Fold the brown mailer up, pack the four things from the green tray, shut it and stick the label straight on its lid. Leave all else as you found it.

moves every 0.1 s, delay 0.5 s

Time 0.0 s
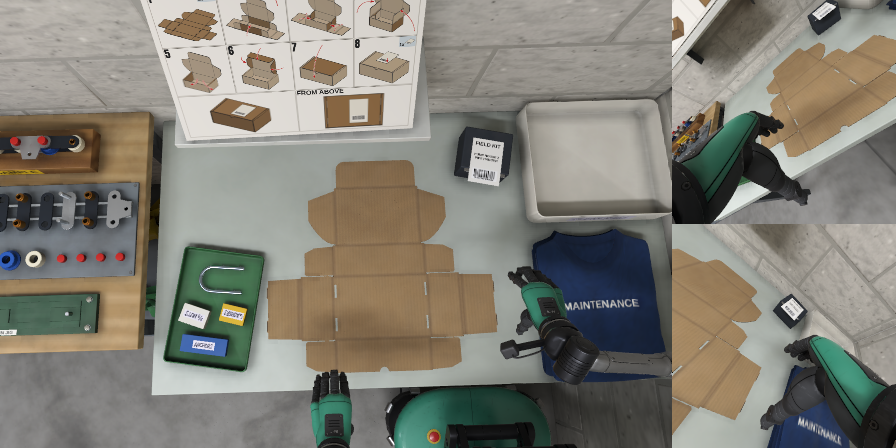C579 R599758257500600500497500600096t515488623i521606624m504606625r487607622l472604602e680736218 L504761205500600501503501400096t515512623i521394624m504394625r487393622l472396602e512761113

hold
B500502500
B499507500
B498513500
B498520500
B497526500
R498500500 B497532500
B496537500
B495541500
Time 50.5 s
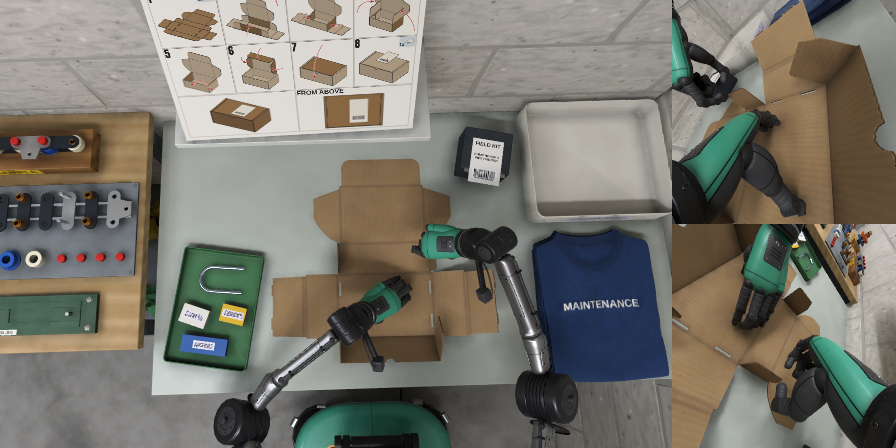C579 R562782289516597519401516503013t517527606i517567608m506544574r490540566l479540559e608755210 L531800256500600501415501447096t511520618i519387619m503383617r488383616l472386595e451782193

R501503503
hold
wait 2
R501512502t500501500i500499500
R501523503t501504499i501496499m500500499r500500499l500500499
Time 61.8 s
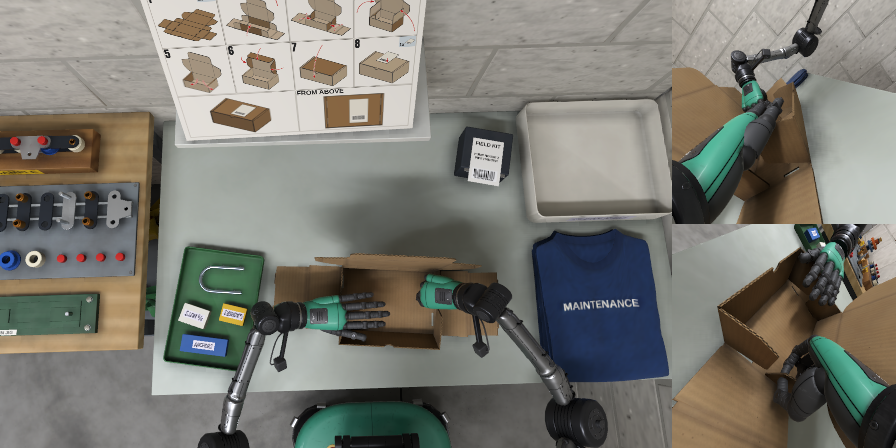C579 R562795263516596521401516504000t518535607i520550607m507546559r490543556l478542551e629770196 L509797251547588509412548499028t554395573i526357596m505347602r483355597l460377585e439791174

L500514498491500500500
L500515495488500501500t502502502
L500514497492500501500
Lt501502502l500502502
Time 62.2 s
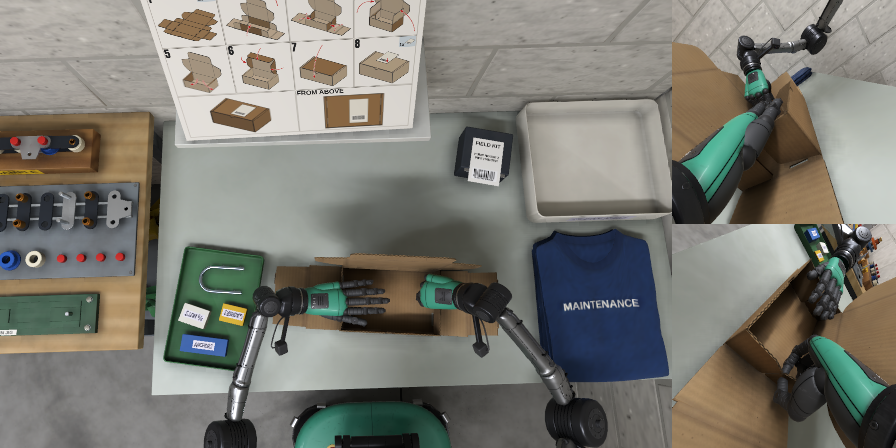C579 R562795263516596521401516504000t518535607i520550607m507546559r490543556l478542551e629770196 L509800256547588499412547493027t552394574i526357596m505347602r483355597l460377585e443789181

hold
Lt500501502l500501501
Lt500501502l500499498
Rt503510494i500497499m500500502
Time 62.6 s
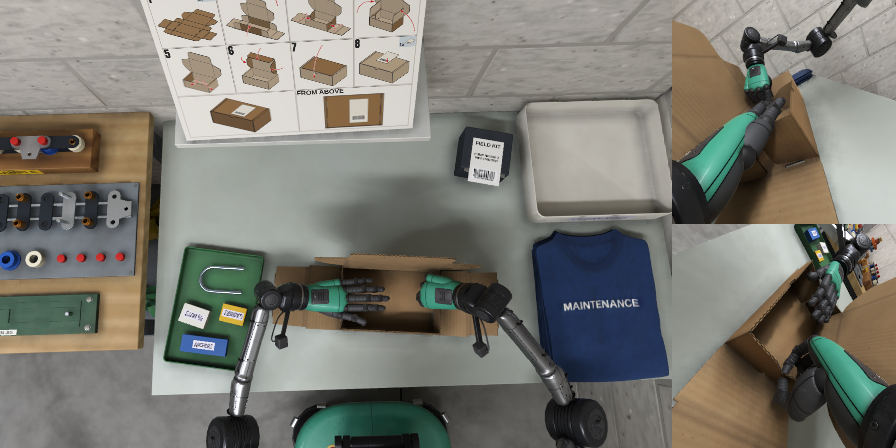C579 R562795263516596521401516504000t518535607i520550607m507546559r490543556l478542551e629770196 L509800254546588487411545487030t557397574i526357596m505347602r483355597l460377585e445788184

R501506501t501504498i500499499m500500501 Lt501501501l500499498
R501505502t500499500i500501500
R500504502t500499500
R500502502 Ll500499499
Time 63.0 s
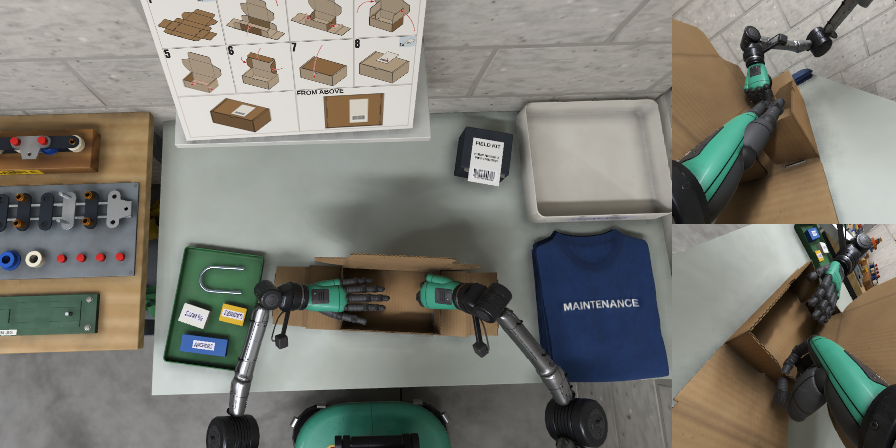C579 R562795263516596521401516504000t518535607i520550607m507546559r490543556l478542551e629770196 L509800255546588487411544487029t556396575i526357596m505347602r483355597l460378587e445787184

R501497502t500500499i500501500
R501490501t500497500i499504501m500499502r500500501l500500501 Ll499499499
R500478499t500492500i499512500m500499505r500498503l500499501 Ll499501501
R499469496t499488500i498517500m500498507r500498506l501498505 Ll499501501
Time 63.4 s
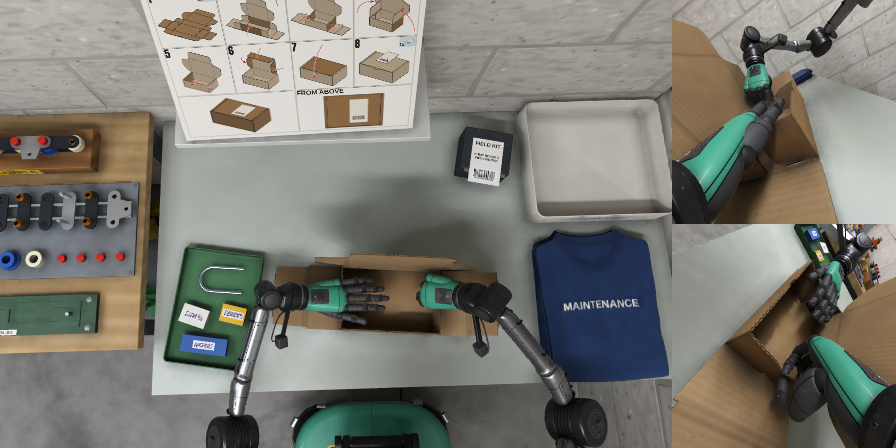C579 R562795263516597521401516504000t518534607i520550607m507546559r490543556l478542551e628770196 L509800255546588487411545487029t556396575i526357596m505347602r483355597l460377584e445788184

R501466495t498487501i498519500m500499506r500500504l500499503 L500514499t500501501
R503467495499500501500t499498500i499504500m500500506r500500503l501499506 Ll500501501
R509469496497500507500t499498499i499503500m499500506r500500502e508489499
R514472495495500513500t499494501i499505500m499500506l501499504 Lt501501501l500501502
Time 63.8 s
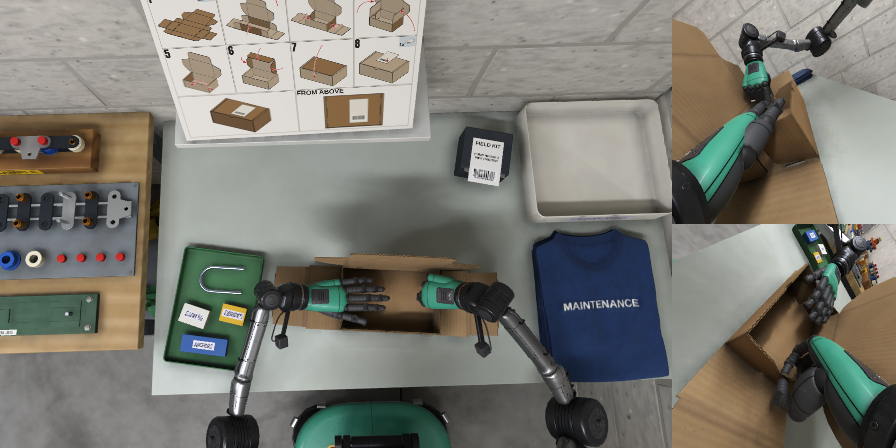C579 R563791263516597520401516504002t518532607i519553608m507545561r490543556l478542551e628769196 L509800255546588487411545487029t556396575i526357596m505347602r483355597l460376583e445788183

R518475495494501516500t498488509i498513505r500500502l500500502 Lt501501501
R520478496494501516500t499486514i499512509m500500502r500500502 Ll501501502
R522482496494500516500t499492510r500500502l500500501
R525487496494500516500t500497502i500506506 Lt503501501
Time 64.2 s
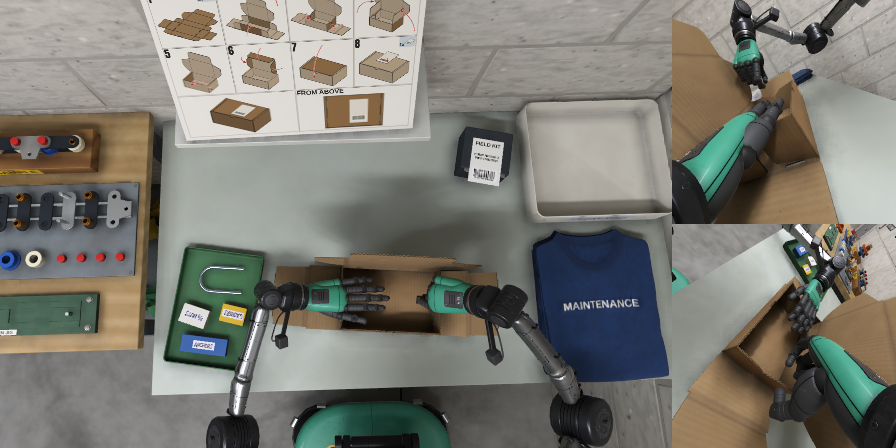C579 R564776260514597520401513503020t517521607i517569608m507544569r490541562l479540556e629764198 L509800255546588487411545487029t554396574i526357596m505347602r483355597l460377584e445788184

R531496497496499517500r500499501 Ll499500500
R536505498497498518500r500499501
R539513499498498519500 Lt502502501l499500499
R541517500498498519500 Ll500499499
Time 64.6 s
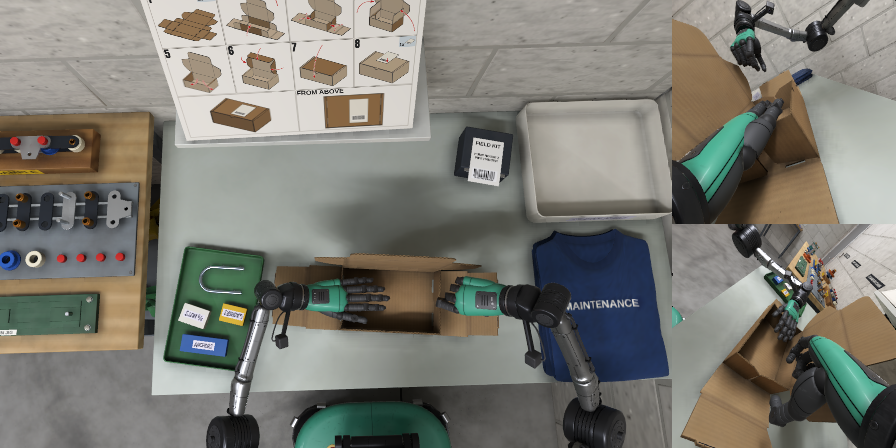C579 R571765257491599512401490504039t515509618i515582615m506544574r490541564l479539559e634763194 L509800255546588487411544487029t553396574i526357596m505347602r483355597l460377586e445788184

R543519499498498519500 Ll500500499
R542519499498498518500 Lt501501502
R542519499498497518500 Lt502501502l500501501
R539519499498497517500e498505498 Lt501501502l500501501
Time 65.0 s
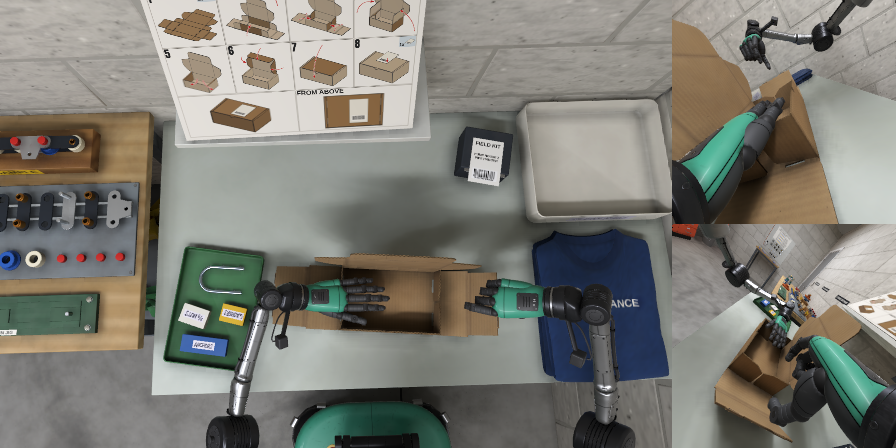C579 R584764255465593506407464503042t515508618i515586619m506544574r490540566l479539560e641767186 L509800255546588487411544487029t556396574i526357596m505347602r483355597l460377585e445788184

R523513500498498511500 Lt501502502
Lt502502502
Lt501502502l500501501
Lt501501501
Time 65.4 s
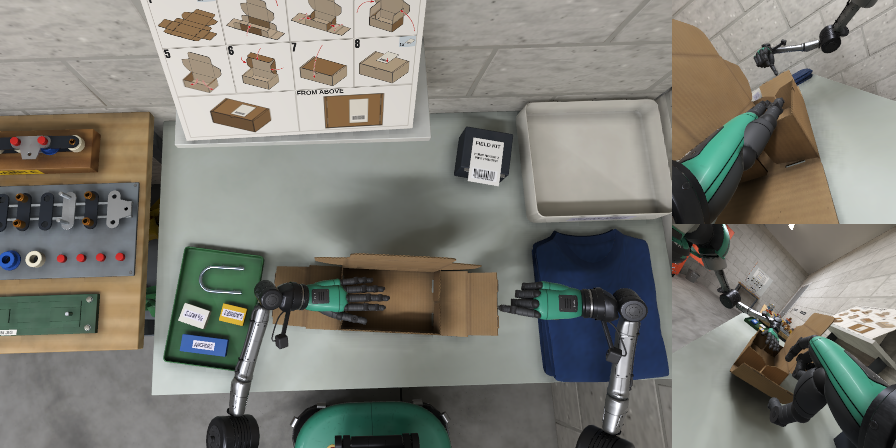C579 R602771253439579504421439502042t515508617i515586619m506544574r490540566l479539560e644774178 L509800255546588487411544487029t555396574i526357596m505347602r483355597l460377585e445788184

Ll500501501
R500501501 Ll500501501
Rt500499501i500501501m500500501
Rt500495504i501505504m500501512r500499505l500499501
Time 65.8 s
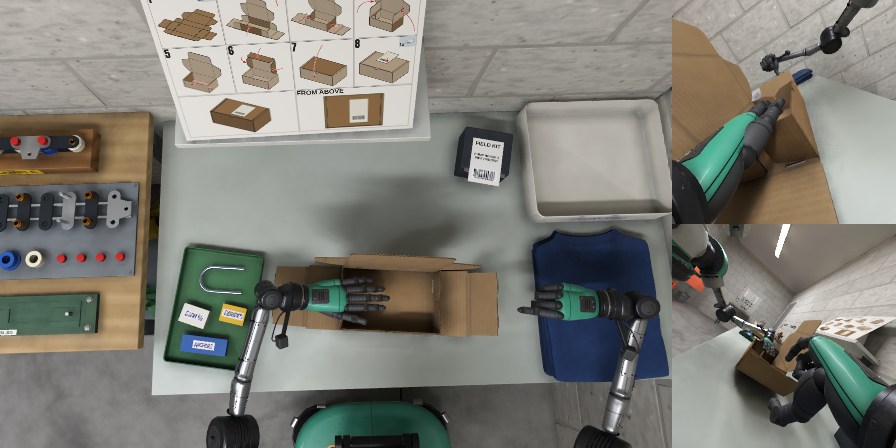C579 R610774253429570501430429501042t515508617i515586619m506544574r490540566l479539560e643775178 L509800255546588487411544487029t556396575i526357596m505347602r483355597l460378585e445788184

R499501502t501489506i503513506m499511532r499501524l501497513 Ll500500501
Rt498485505i505513505m498539547r496526550l499509538
Rt496486501i505510502m498559537r497558550l494542547 Ll500499500
Rt502492500m499552518r498559531l491563530 Ll499499499
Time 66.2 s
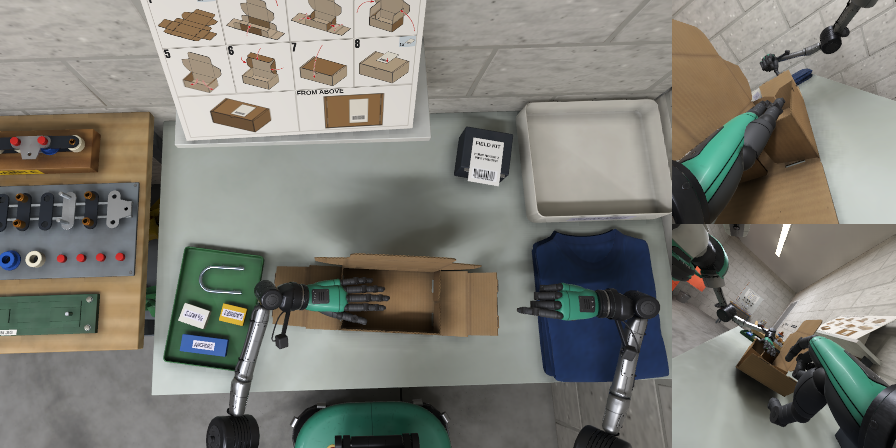C579 R610774252429571501429429501042t515508617i515586619m506544574r490540566l479539560e643775178 L509800255546588487411544487029t556396574i526357596m505347602r483355597l460379586e445788184

Rt502495499i501504499m500524502r500543506l494552507
Rt502498500m500510500r501519498 Ll499499499
Rr500509498l500511494 Ll500499499
hold
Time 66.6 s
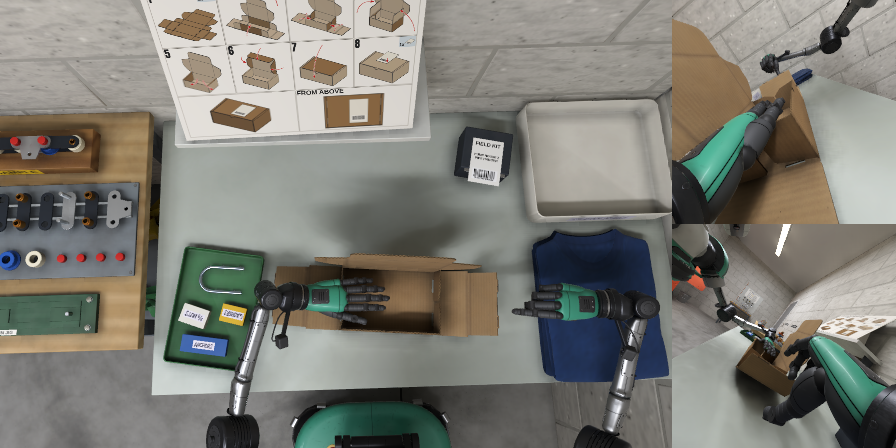C579 R610774252429571501429429501074t514494624i519601625m504565617r488549605l480539587e643775178 L509800255546588487411544487029t556396574i526357596m505347602r483355597l460378586e445788184

Rl500505497 Ll500499499
R500502502t500502501i500494502m500498500r500498500l500497502
R501509502t500507501i500488501m500492499r500492500l500492504
R501518502t500512501i500485501m500488499r500488500l500490505
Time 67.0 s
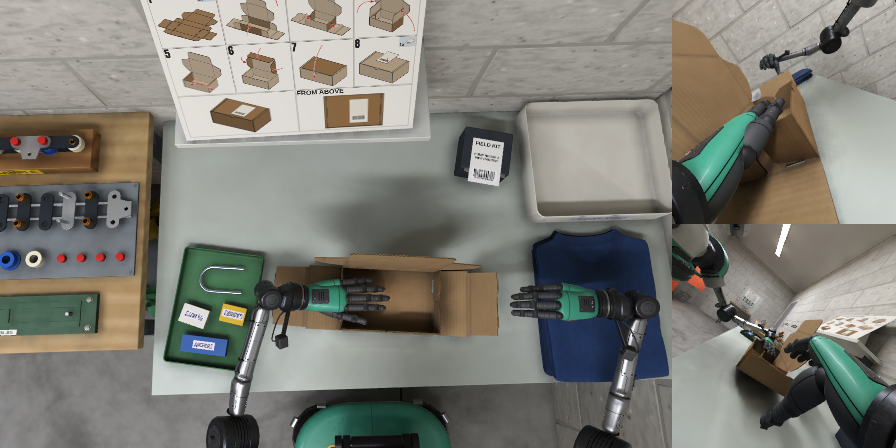C579 R610774252429571501429429501096t515488623i521605624m504604625r487605622l472599605e643775178 L509800255546588487411544487029t556396574i526357596m505347602r483355597l460377585e445788184

R495526502t500514501i500489500m500489500r500488500l500491503 Ll500501500
R488530502i500496500m500488501r500488500l500496501
R484532502i500496500m500494500r500495500l500498501 Ll500500499
R484529502t500503498m500495500r500495500 Ll500501501
R483513503t500499500i500498500m500499500r500497500 Ll500501501
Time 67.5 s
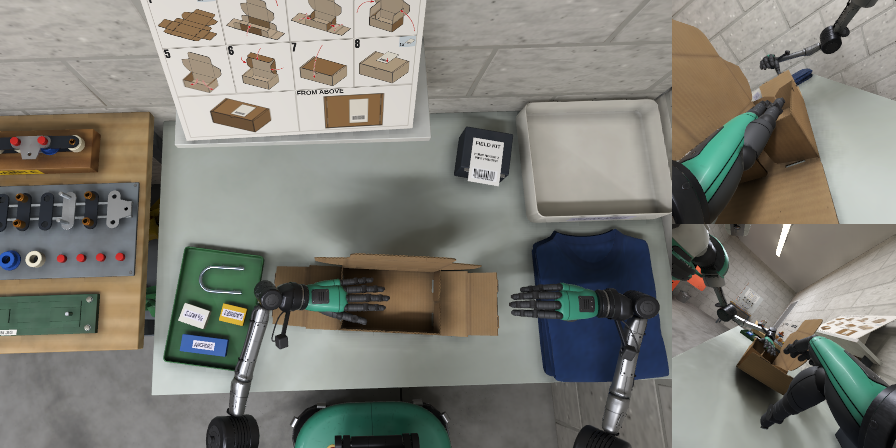C579 R610776253429571501429429501096t515490623i521600626m504604626r487604622l472598606e643775178 L509800255546588487411544487029t556396574i526357596m505347602r483355597l460376584e445788184

R481494503t500511500i500492500m500495500
R480484502t500503500i500499500m500498500 Lt500501502l500501501
R480483502t500509500i500496500m500498500e502498499 Ll500501501
R481485503t500497500i500503500m500501500l500501499
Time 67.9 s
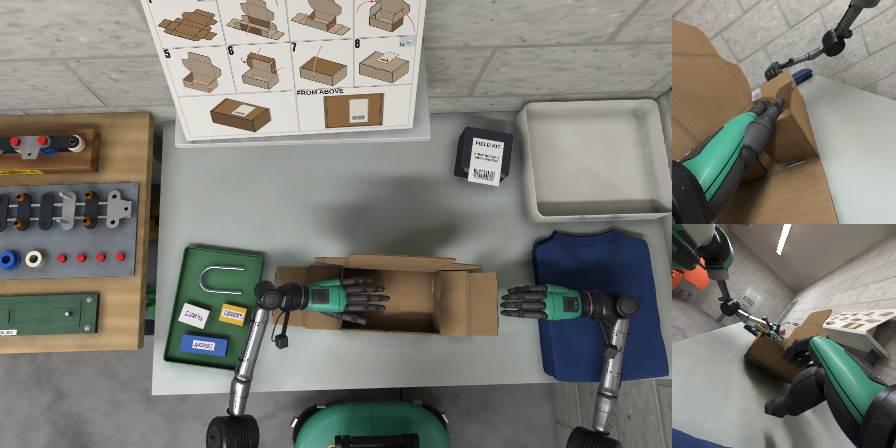C579 R606788253429570501430429501070t515504625i521589626m504589626r487589621l472590609e641780176 L509800255546588487411544487029t556396574i526357596m505347602r483355597l460376583e445788184

R482488503 Lt500501501l500501501
R482490503l500502499 Lt501501501
R482490502 Lt500501501
R481491502l499503499
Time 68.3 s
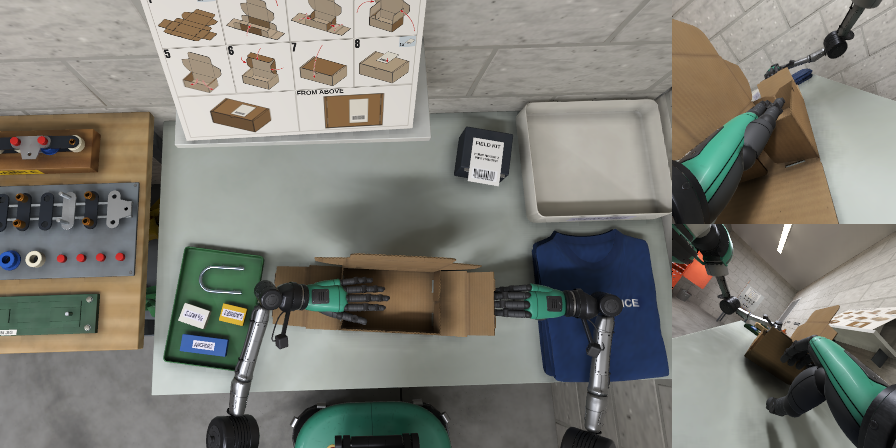C579 R598788253429571501429429501059t515510625i521583626m504585625r487586621l472589609e639783176 L509800255546588487411544487029t556396574i526357596m505347602r483355597l460377584e445788184

R480494503
R480495503
R479496502 Lt501501502l499500501
R473498503 Lt502501502
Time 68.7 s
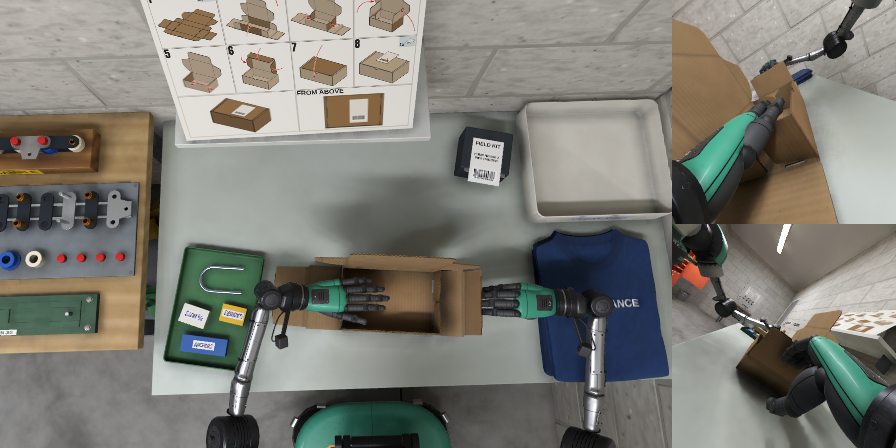C579 R591782254429571501429429501062t515508625i521585626m504585625r487586621l473587610e639782177 L509800255546588487411544487029t555396574i526357596m505347602r483355597l460378585e445788184

R466500503
R464504504i501502500 Ll500499500
R466508503t500498499i500503499m500502500r500502500l500503499e491505504
R475510503i500502500
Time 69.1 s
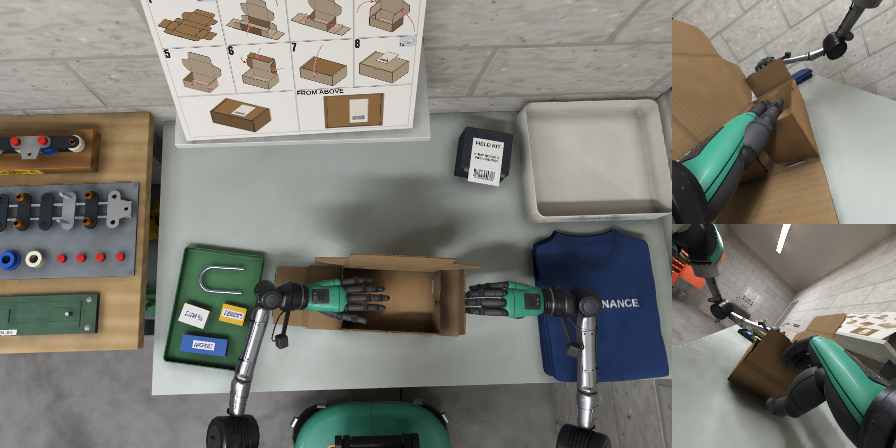C579 R582778254429571501429429501063t515508625i521585626m504586625r487586621l473587610e637783178 L509800255546588487411544487029t554396574i526357596m505347602r483355597l460378585e445788184

R483510503t500500499i500499500m500501500r501500500l500502499 Ll500499499
R489510503501501495500t500501500i500499500r500499500 Lt501501501
R493510504503503489500
R495509504503503486500m500500501l500501499 Ll500501501
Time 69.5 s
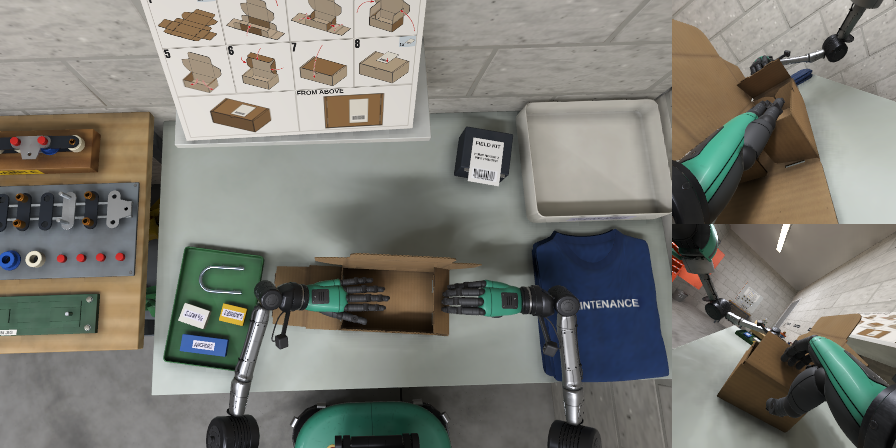C579 R569778255429571501429429501063t515508625i521585626m504585625r487586621l473587610e633786180 L509800255546588487411544487029t555396574i526357596m505347602r483355597l460377585e445788184

R495509504503503485500t500503500i500499500r500498500l499503499
R496509505503503485500t500505500i500497500m500499500r500494500l499498499
R497509505503502486500t500508500i500495500m500498500
R498509506503502486500t500508500i500494500m500497499r500495500l499498499 Ll500501501
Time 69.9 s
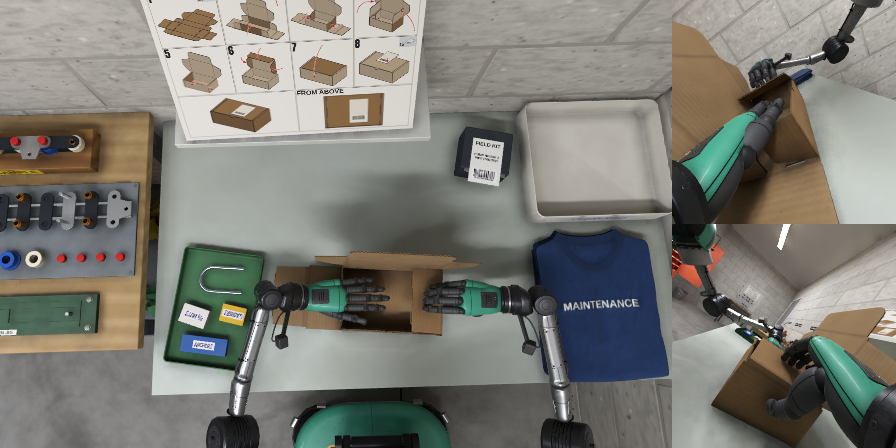C579 R561782255431572502428431501065t515507624i521586625m504586625r488587621l473586610e631787181 L509800255546588487411544487029t555396574i526357596m505347602r483355597l460375583e445787184

R498510506502502486500t500506500i500494500m500497500r500497500l500498499 Lt502501501
R498510506502501485500t500505500i499494500m500496500r500496500l500497500
R499510506502500484500t500504499i499494500m500496500r500496500l500496500 Ll500501501
R500510506502501484500t500504500i500494500m500496500r500496500l500497500 Lt501501502
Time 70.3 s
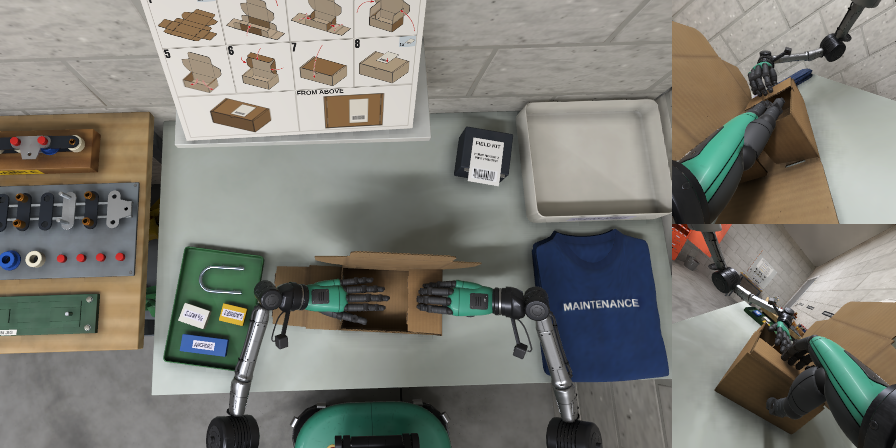C579 R560786257448585508415448501062t515510624i521586625m504587626r488585622l473585611e633783182 L509800255546588487411544487029t555396574i526357596m505347602r483355597l460376584e445787184

R501511506502501484500t500504500i500494500m500496500r500496500l500497500 Lt500501502
R507514507501499485500t500503500i500495500m500497500l500497500 Lt500501502
R511517509500497487500t500504500i500495500m500497500r500497500l500496500
R508516507500497486500i500495500m500497500r500497500
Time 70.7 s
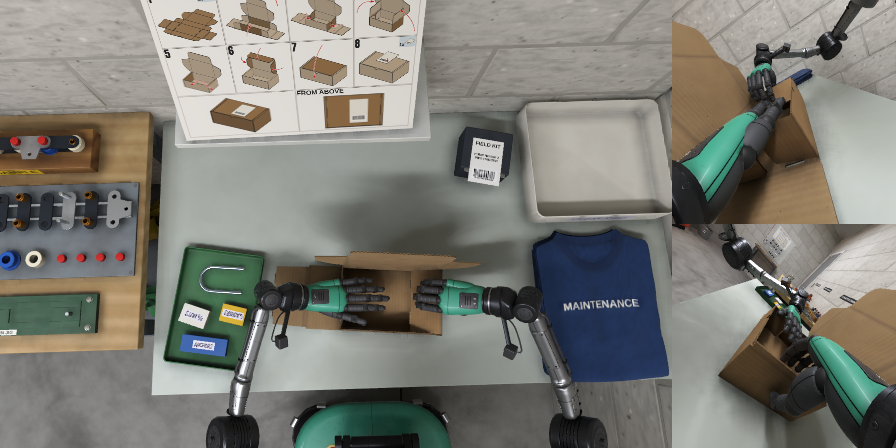C579 R560789258467594513406467502050t515517624i521582625m504583625r488579622l473581609e633779186 L509800255546588487411544487029t558396574i526357596m505347602r483355597l460377585e445787184

R502513504499499484500t500504500i500493500m500497500r500499500l500498500
R500509503499500488500t500504499r500499500l500499500 Lt499501502
Rt500506498i500490499m500496499r500498500l500498500 Lt499501502
R503506502t500507498i499490499m500495499l500497500 Lt498500502
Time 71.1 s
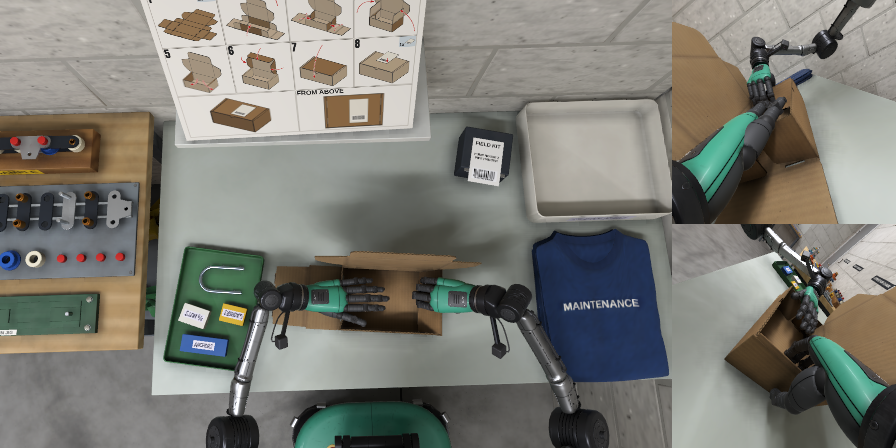C579 R562794260490598515401490501041t516522624i521577625m504578625r488574622l473577609e632775190 L509800254546588487411545487030t558397574i526357596m505347602r483355597l460378586e445787183

Rt500506499i499489499 Lt499500501
Rt500505499r500498500 Lt499500501
Rt500505499i500488498m500495499l500499500 Ll501500500
Rt500505499i500487498m500494499r500498499l500498500 Lt498500502
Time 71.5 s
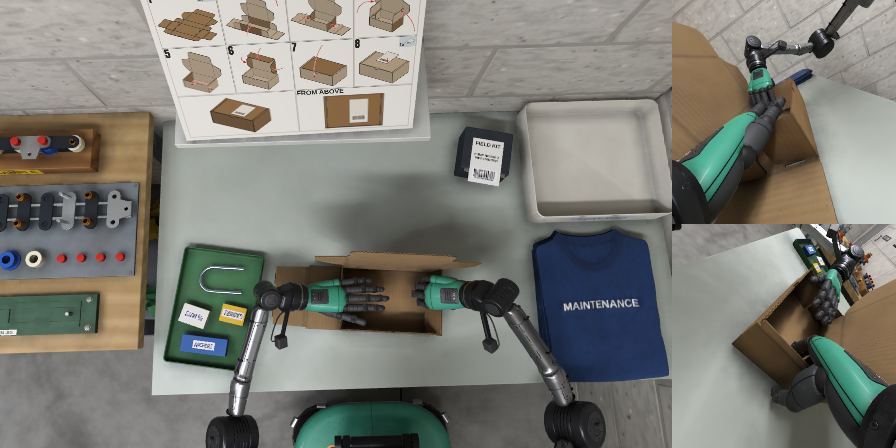C579 R564798262508598515400509498036t516526624i521577625m504576625r487573622l472574609e629772194 L509800254546588487411545487030t557397574i526357596m505347602r483355597l460378586e445787184

Rt501506499i500486498m500494499r500497499
R504506502500500502500t501506498m500494499l500498500
R506506502500500509500t501508498i500485498m500493499l500498500 Lt497500501l499500500
R507506502500500512500t501510497i500485497m500493499 Lt500501502
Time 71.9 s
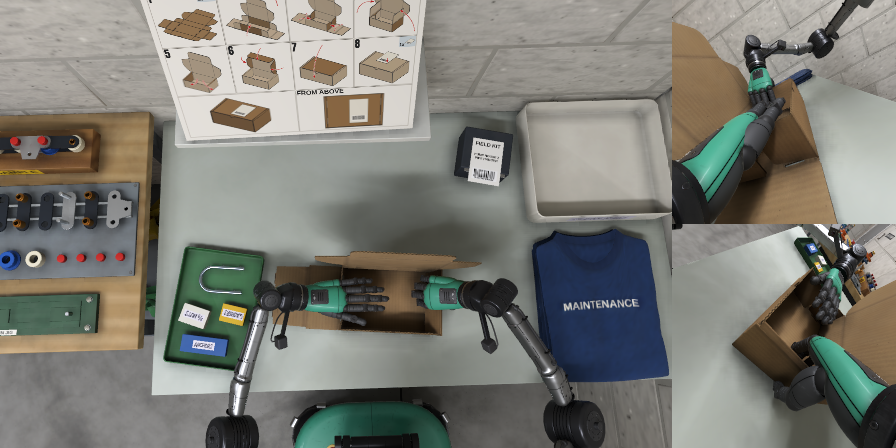C579 R563798262509598515400509498027t516534622i521576626m504574625r487572622l472571609e629772194 L509800254546588487411545487029t556396574i526357596m505347602r483355597l460378586e445787183

Rt501510497i500484497m500492499l500498500 Lt500501502
Rt501510497i499483496m500491498r500498500l500498500
Rt501510496i499482496m500491497r500497500
Rt501512496i499482496m500491497l500498500
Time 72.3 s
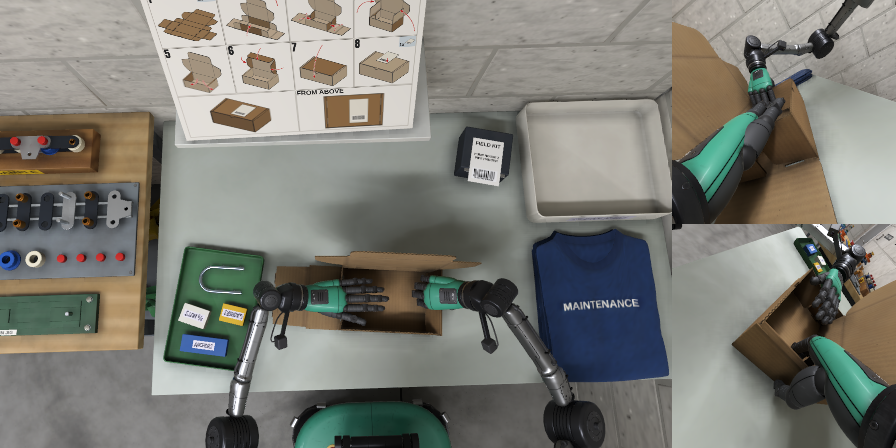C579 R563798262507599515400507498023t516536622i521574626m504573625r487570621l472569609e629773194 L509800254546588487411545487029t556396574i526357596m505347602r483355597l461377585e445787183

Rt502513495i499481495m501490497r500497499
Rt501511496i500485497m501492498 Lt500501501
Rt501504498i500494499m500497499r500499500l500501500
Rt500501500i501500500m499500500r500500501 Lt499501501
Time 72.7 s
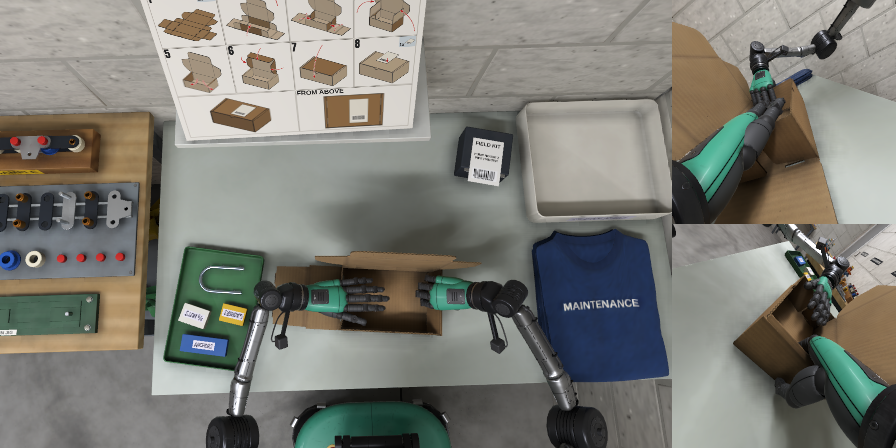C579 R564798262496599516400496498018t516539621i521572626m504571626r487569621l472567609e631775191 L509800254546588487411545487029t556396574i526357596m505347602r483355597l460377585e445787183

R500503502499500493500i500499500
R497504502499500486500t499493503i500495499m500497499 Lt500501501
R497504502499501489500t501506498i500487497m501493497r501496499 Lt503502502
R500506502499501495500t502520492i499482496m501490497r501495499
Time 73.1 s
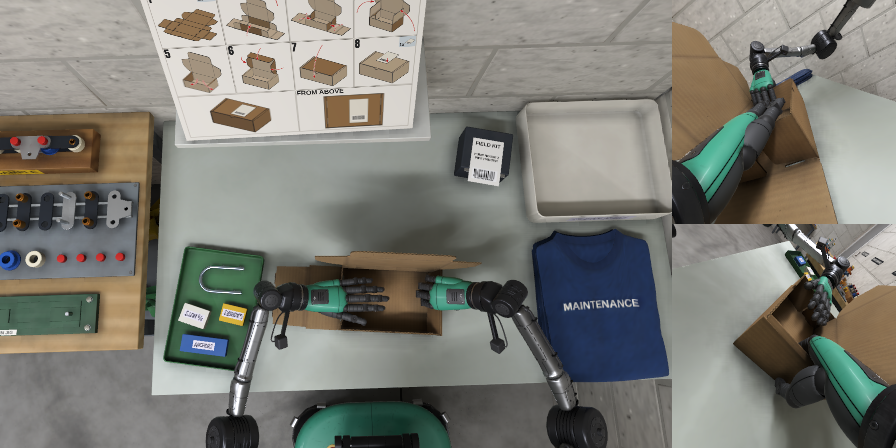C579 R564798262496599516400497498017t516539621i521571626m504570626r487568621l472565609e631775191 L509800254546588487411545487029t555396574i526357596m505347602r483355597l460377585e445787183

Rt503528487i499481495r500495498
Rr500496499
R502505502500500504500i500483495m500493498l501499500 Lt500501501
R502505502500500510500i500482495l501498500e509505490
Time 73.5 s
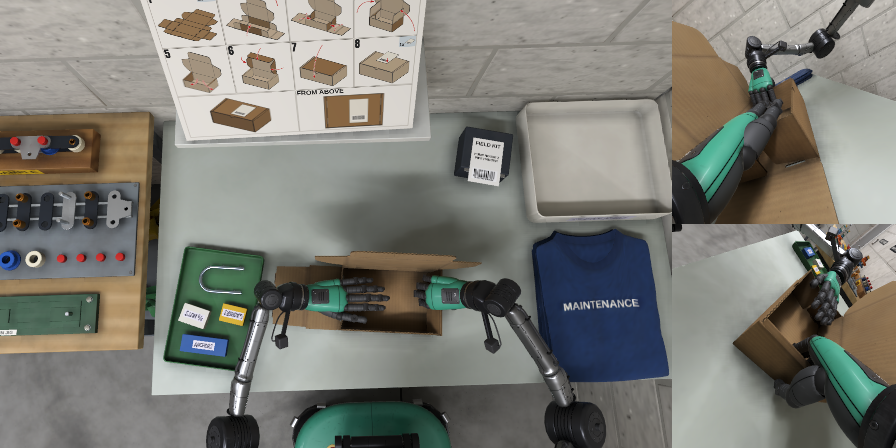C579 R563798262507599515400508498021t516535623i521572626m504571626r487568622l472566610e629773193 L509800255546588487411544487028t552395574i526357596m505347602r483355597l460377585e445787184

R503504502501500513500m500492498r500496499 Lt500500501
R502504502501500513500 Lt503501501
R501503502500500509500
hold
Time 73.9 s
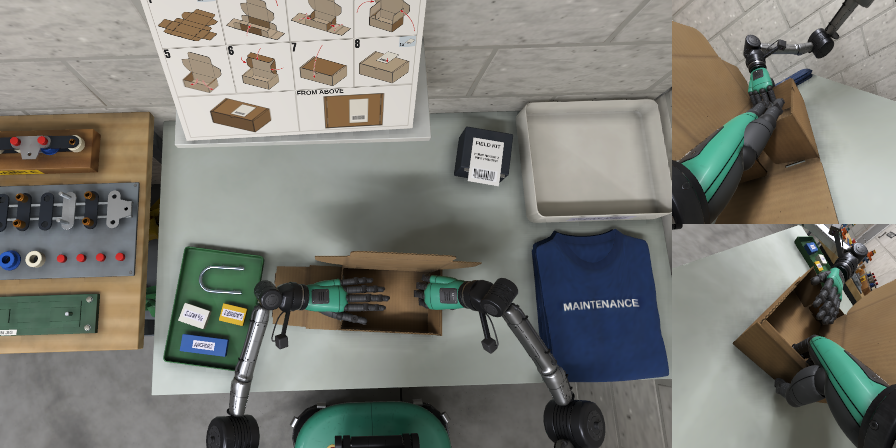C579 R564798262508599515400509498014t516539622i520569625m504568625r488565621l472566610e629773194 L509800255546588487411544487029t555396575i526357596m505347602r483355597l460377585e445787184

Rt504520491m500492497r501494498l500497499 Lt501502501
hold
Rt503516493i500486496m500494497r500496499l500498500 Lt500501502
Rt501506498i500495499m500498499r500499500l500500501 Lt502502502
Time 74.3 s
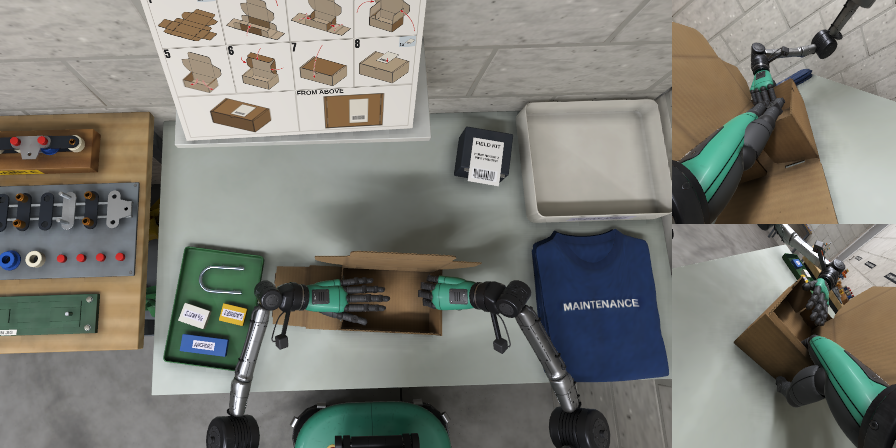C579 R565799262491598516400491498010t515542620i521568625m504567626r487566621l473565610e632775190 L509800254546588487411544487029t556396574i526357596m505347602r483355597l460377585e445787184

Rt500499500i500501500m500501500r500501500l500501500
Rt500499500i499501500m500501500r500501500l500502500 Lt500501501
Rt500499500i500501500m500502500r500502500l500502500 Lt500500501
Rm500501500l500502500 Lt500500501
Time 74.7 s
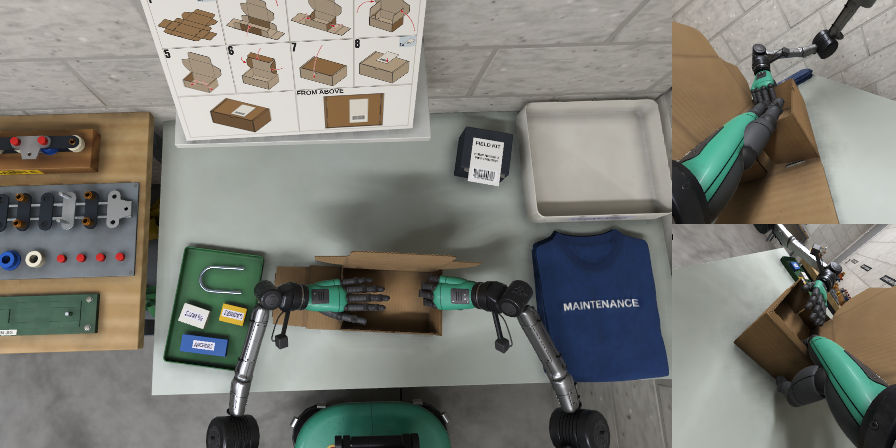C579 R565799262490598516401490498010t515542620i521567625m504567625r488565621l473564609e632776189 L509800255546588487411544487029t555396574i526357596m505347602r483355597l460377585e445787184

R499501502500501500500
R498501502500500495500i500499499 Lt500501501l501500500
R496502502499500490500
R495502502499500487500 Lt500501502
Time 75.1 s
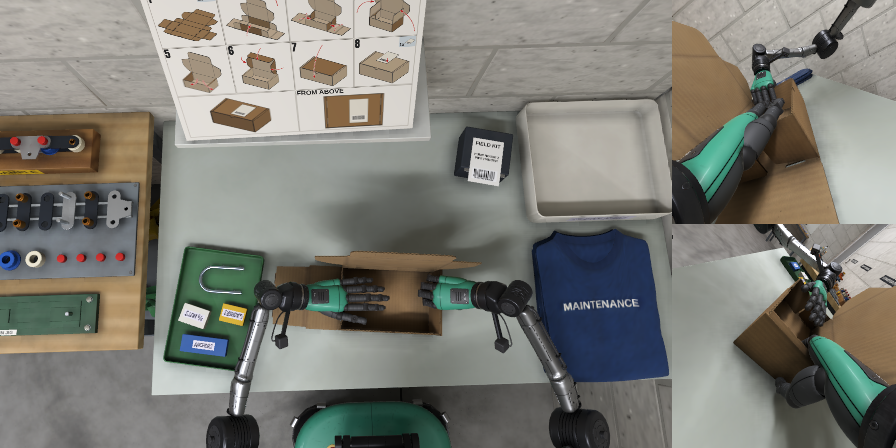C579 R564799262490598516401490498015t515539621i521570626m504569626r487567622l473566610e632776189 L509800255546588487411544487029t555396574i526357596m505347602r483355597l460377585e445787184

R496503502499500486500t500502499r500499500
R498504502499500491500t499504498 Ll499500501
R499504502499500496500t499494502i500502501m500497500l500502500 Lt499501502
R500505502t500496502i500501501m500498500r500498500l499500500 Lt500501502
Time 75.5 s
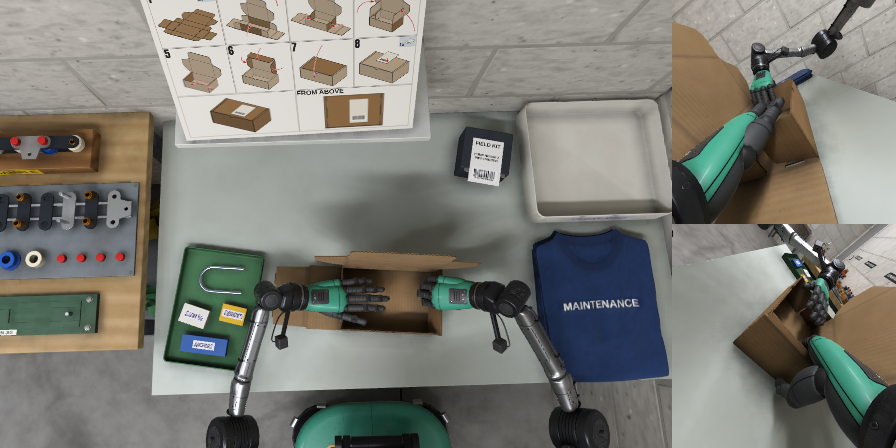C579 R564798262495599516400495498017t515538621i521571625m504570626r487569622l473567610e632775190 L509800254546588487411545487029t556396574i526357596m505347602r483355597l460377585e445787183

Rt501502500i500498500m500497499 Lt499501502
Rt502514496i500493499m500495498r500498500l500499500
Rt503525490i500487497m501492497
Rt503525489i499485496m501492497 Lt500501501
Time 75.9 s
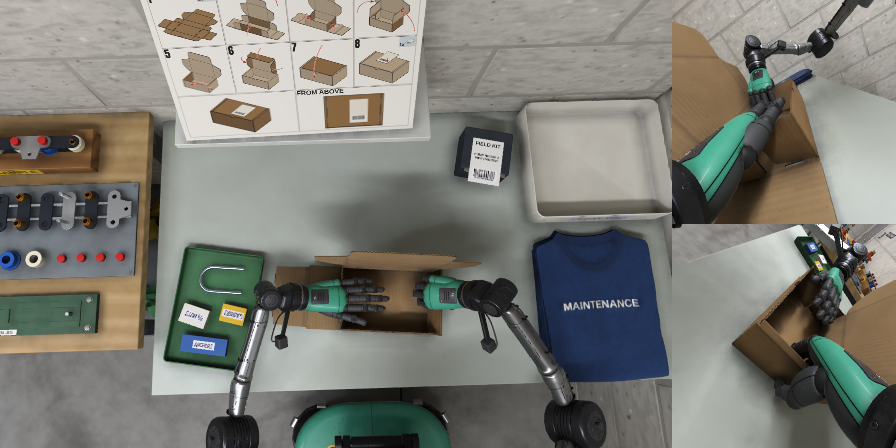C579 R563798262509598515400510498019t515536622i521571625m504570626r487568622l473568610e629772194 L509800254546588487411545487029t557396574i526357596m505347602r483355597l460376585e445787184

R501505502500500500500t503525488i499485496m500492497r500498500l500498500 Ll500500499
R500504501500500507500m500492497
R501504501500500514500r500498500l500498500 Lt499500501
R501504501501500518500t503523490i500487496r500498500l500498500 Lt501501501
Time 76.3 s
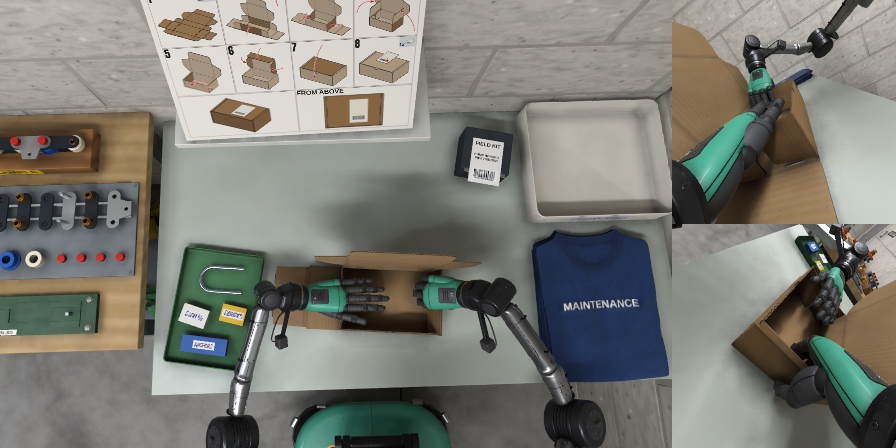C579 R563798262510598515401510498017t516536623i521569625m504567625r487566622l472568610e628772195 L509800255546588487411545487029t555396575i526357596m505347602r483355597l460377585e445787184

R501503501501500518500i500487496m500492498
R499502502500500512500t503521491m500492497r500495498 Lt500500501
Rt504519491i500486495m500491496r501493498 Lt501501501l499498497
Rl500497499 Lt500500501
